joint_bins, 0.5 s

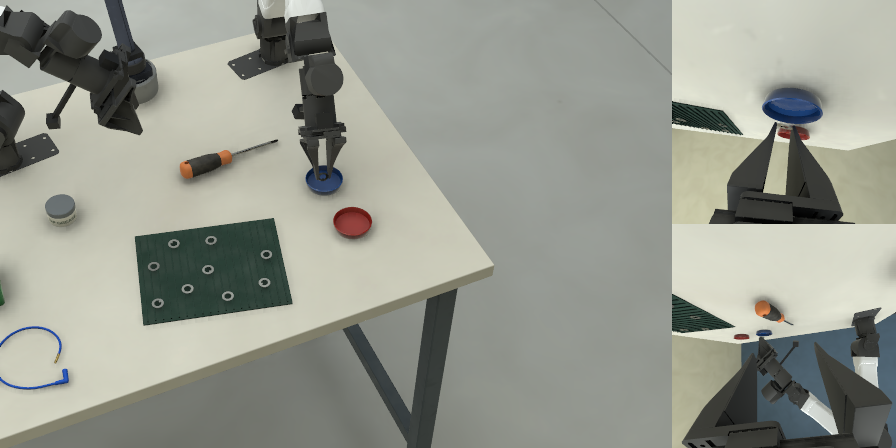R joints 50 -42 145 26 78 -16, 207 -85 121, 33 72 -61, -93 35 -8, 75. L joints 18 7 124 9 87 -3, 439 172 36, 59 -25 -77, 38 93 0, 19. Camera 1582 -594 1398, -55 39 -74, 55 83 2

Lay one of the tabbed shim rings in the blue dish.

128 128 128 128 128 128 255 125 137 132 115 126 126 63
